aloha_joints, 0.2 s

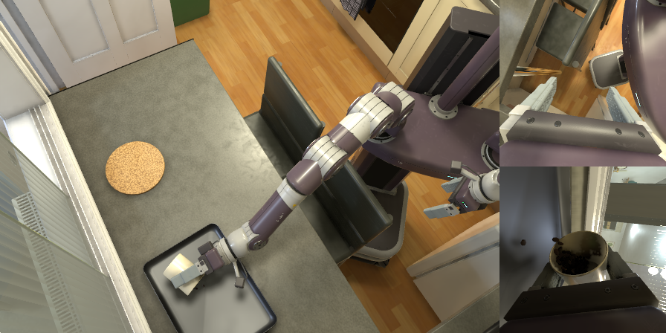R joints 32 57 29 46 -152 31 -125, 655 -618 70, 68 -70 -23, 34 2 94, 73. L joints -28 3 -4 133 27 44 72, 287 -13 167, -4 -34 -94, -89 43 -12, 94. Torso joints 702. Camera 789 -443 1174, -41 -7 -91, -27 96 4
[-0.489, 0.053, -0.075, 2.319, 0.473, 0.771, 1.257, 1.00, 0.551, 0.993, 0.498, 0.806, -2.658, 0.541, -2.190, 0.78, 0.702]

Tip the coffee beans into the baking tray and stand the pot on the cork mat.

[-0.489, 0.052, -0.075, 2.320, 0.473, 0.770, 1.257, 1.00, 0.547, 0.988, 0.490, 0.820, -2.664, 0.543, -2.271, 0.63, 0.702]
